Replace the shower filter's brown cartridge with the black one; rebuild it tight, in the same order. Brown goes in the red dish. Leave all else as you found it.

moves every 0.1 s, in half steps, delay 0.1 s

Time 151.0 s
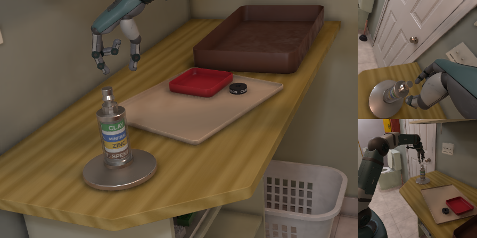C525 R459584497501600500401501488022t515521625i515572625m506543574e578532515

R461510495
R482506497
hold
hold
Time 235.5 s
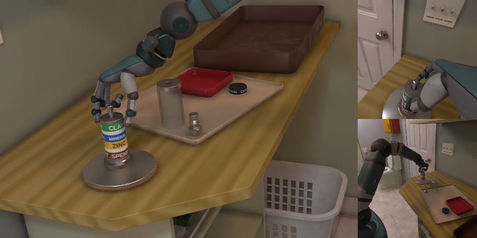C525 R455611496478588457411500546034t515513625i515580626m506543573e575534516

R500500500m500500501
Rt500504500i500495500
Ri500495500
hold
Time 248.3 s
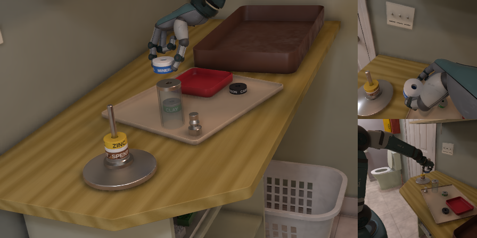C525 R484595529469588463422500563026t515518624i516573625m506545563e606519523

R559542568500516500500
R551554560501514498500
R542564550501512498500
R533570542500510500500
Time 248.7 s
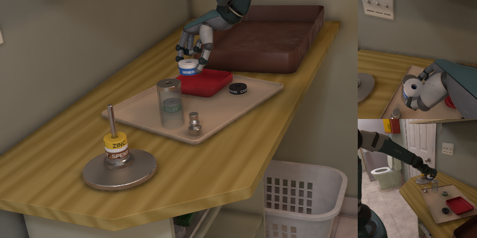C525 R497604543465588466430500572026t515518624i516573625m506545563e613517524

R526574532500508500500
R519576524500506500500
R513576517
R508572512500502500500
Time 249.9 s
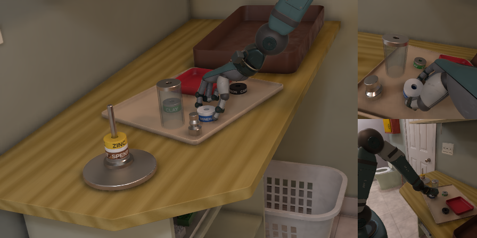C525 R504637551463588469436500577026t515518624i516573625m506545563e595523531

hold
Rt500508499i501492499
Rt500499500i500499500
Rt500498500i500502500
Rt500496500i500504500
Rt500493500i500509500m500499503
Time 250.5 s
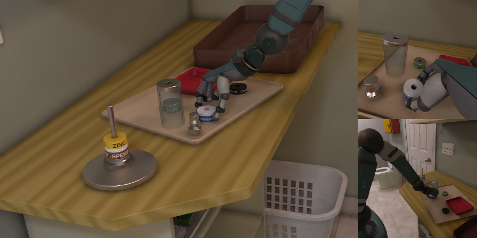C525 R504637551463588469436500577029t515515624i516575625m506545563e595523531

Rt500493500i500509500m500499506
Rt500496500
Rt500499500m500500506
Rm500500506
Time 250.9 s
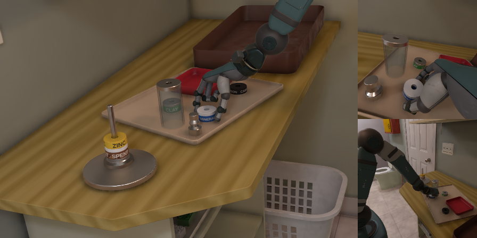C525 R504637551463588469436500577040t515509624i516584625m506544569e595523531

hold
hold
hold
R500482500
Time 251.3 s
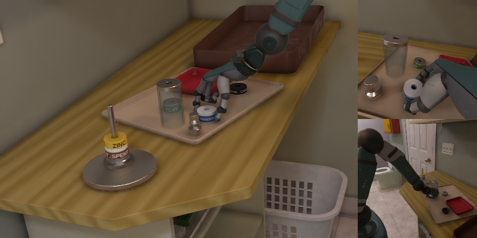C525 R504637551463588469436500577040t515509624i516584625m506544574e595523531

R500460500
R499436498
R494420495500498500500
R485410484500494500500
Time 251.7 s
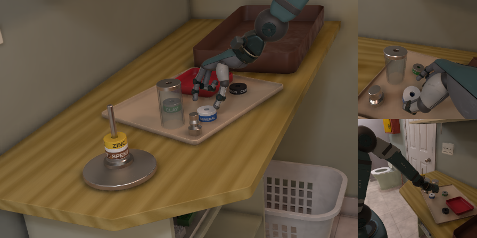C525 R503626551463588469436500577040t515509624i516584625m506544574e602520529

R473406470499492498500
R458414454499488498500
R447426440500484500500
R438442430501484502500
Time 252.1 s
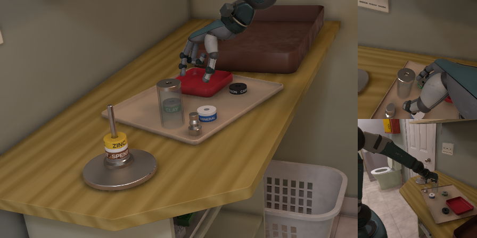C525 R496607543466588467430500572040t515509624i516584625m506544574e611518525

R432456424500482500500
R429468421500482500500
R427476419498484501500
R428482417499484502500
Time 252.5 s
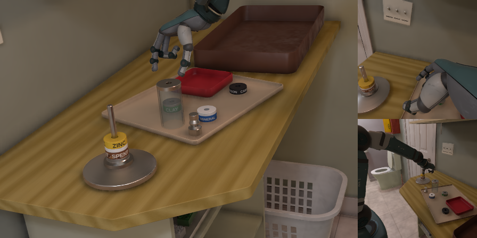C525 R482598527471588463421500562040t515509624i516584625m506544574e604519524

R428488417501484502500
R431492420500486500500
R434494423498488501500
R437496427499488502500
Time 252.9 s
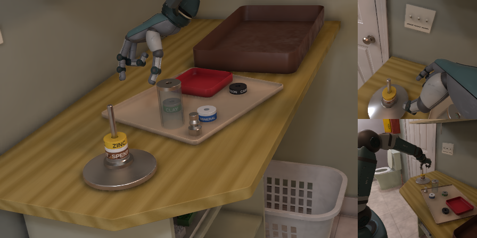C525 R468596512475588460415501553040t515509624i516584625m506544574e592524521

R443502433501490502500
R456510450501492502500
R472516469
R487510485499498502500
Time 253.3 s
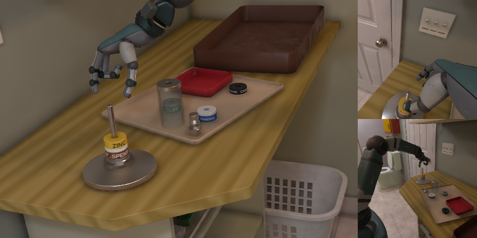C525 R455597498478588458411500546040t515509624i516584625m506544574e580530517

hold
R500498500500500500500
hold
R500500500
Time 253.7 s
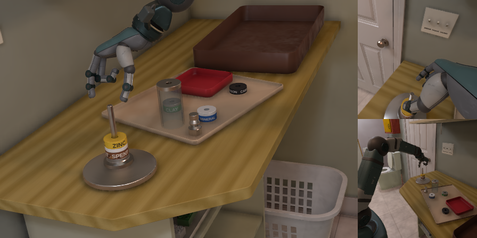C525 R455597496478588457411500546040t515509624i516584625m506544574e579531516

R502504499
R502516499
R500534500
R500556500
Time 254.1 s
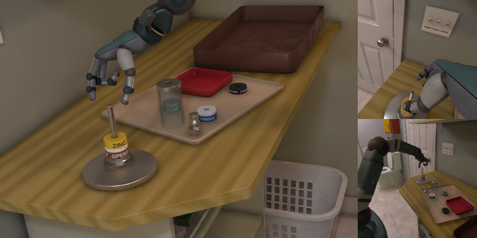C525 R455599496478588457411500546040t515509624i516584625m506544574e578531516

R500570500
R500574500
R500568500
R501554502
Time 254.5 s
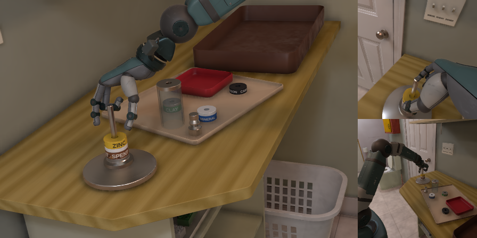C525 R455613496478588457411500546040t515509624i516584625m506544574e574534516

R501534502
R501518502
hold
hold
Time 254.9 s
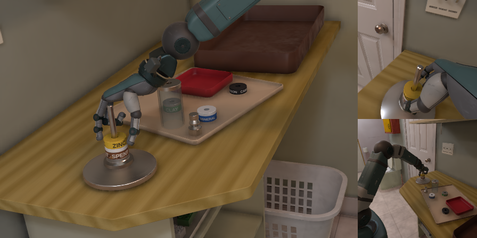C525 R455622496478588457411500546040t515509624i516584625m506544574e572537516

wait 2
Rt500505500i500495500
hold
Rt500505500i500495500
Rt500504500i500495500
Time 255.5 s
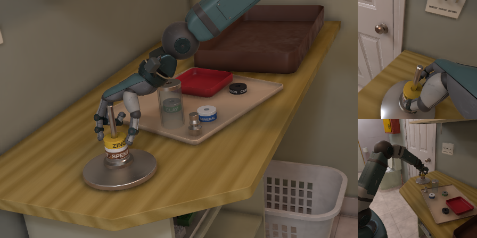C525 R455621496478588457411500546034t515513624i516580625m506544574e572537516

Rt500503500i500495500
Rt500503500i499495500
Rt500504500i499495500
Rt500501500i500499500
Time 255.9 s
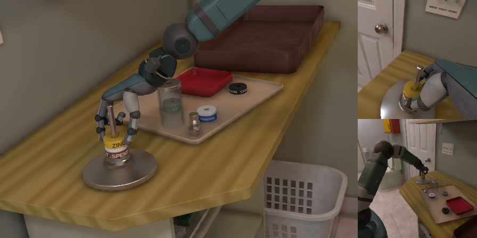C525 R455621496478588457411500546028t515516624i515575625m506544574e572537516

Rt500506499i501494499m500500499
Rt501512498i502488498m500500497
R500498500t501516497i502485497
R500482500m500500497
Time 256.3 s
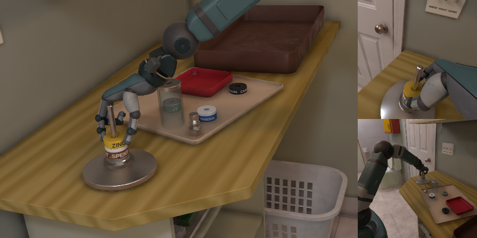C525 R455621496478588457411500546026t515518624i516573625m506544572e572537516

R500464500t500516498i501484497m500500497
R500450500m500500497
R500444500m500500497
R500440500t501516497m500500497
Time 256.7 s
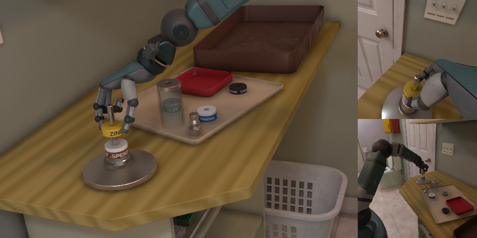C525 R455613496478588457411500546025t515518624i515573625m506544568e574535516

R502440499
R502442499m500500497
R501448502
R501462516500502500500
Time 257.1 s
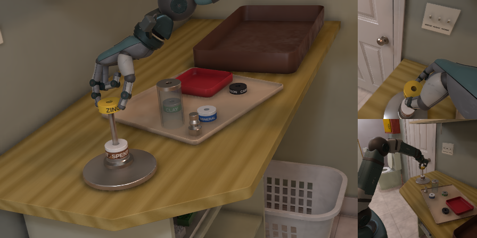C525 R455600496478588457411500546025t515518624i515573625m506544565e578532516

R504478534500506500500m500501498
R507496560500510500500
R509510583500514500500
R509520597500516500500
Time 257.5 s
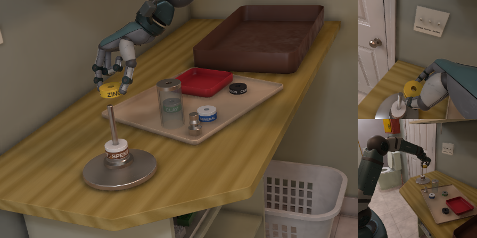C525 R456597506476588459414500551026t515518624i515573625m506545563e580530519

R511526601500518500500
R511528601500518500500
R511530603500516500500
R511532601500516500500
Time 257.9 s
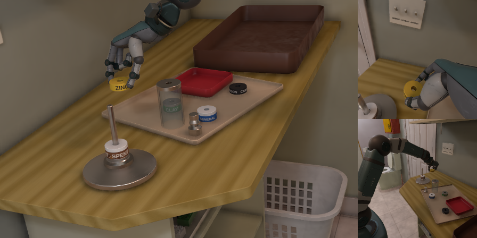C525 R458602528470588462421500561026t515518624i515573625m506545563e581529524

R510534599500516500500
R511538595500516500500
R512540590500514500500
R509546583500514500500
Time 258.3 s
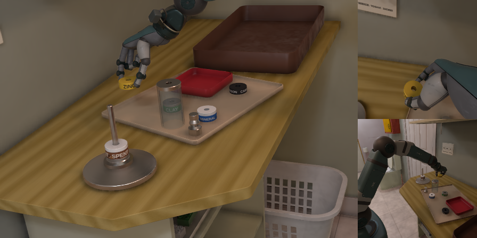C525 R460610548466588466429500571026t515518624i515573625m506545563e580531530

R509550574500512500500
R508556564502510499500
R507560554502508499500
R505564538500506500500
